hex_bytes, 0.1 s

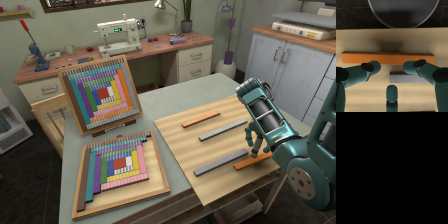R 282 509 432, -1 100 0, -99 -1 13, 40, tips 0 -28 153, 24 14 152, -24 14 152. Base. Camera 583, -4 60 80, 100 7 0

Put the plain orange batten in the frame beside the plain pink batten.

8127EC805800800800BB3800800800800800800800800800800800800
